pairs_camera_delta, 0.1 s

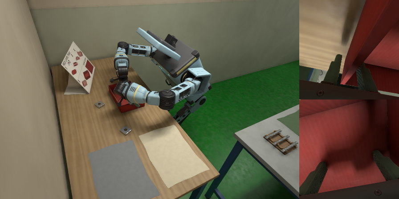R -208 -48 1421, -6 77 63, -46 -58 67, 91. L -92 34 1289, 45 48 75, -47 -58 66, 29. Base. Camera 1688, 6 -77 -63

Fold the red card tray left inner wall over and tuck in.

R: position x=-2 y=+7 z=+8 rotation rx=+0.4 ry=+0.2 rz=-0.3 grip=-1 | L: position x=+2 y=+3 z=-5 rotation rx=-0.7 ry=+0.3 rz=-0.3 grip=+4 | base forward=+0 left=+0 turn_left=+0.0
